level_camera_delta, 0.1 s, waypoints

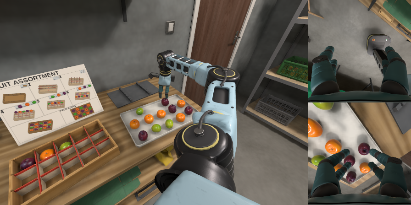R 61 439 657, 2 99 10, 17 -10 98, 44, tips 18 -30 132, 19 30 131, -19 30 131, -19 -30 131. L -417 259 -302, 0 100 0, 46 0 89, 112, tips 19 66 131, 19 -66 131, -19 -66 131, -19 66 131. Base. Head -62 38. Camera 556, 0 61 79, 100 0 0

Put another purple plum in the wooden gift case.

R512516516502499499501t500500500i500500500m500500501r500500500 L500500499 B500500500 E501500
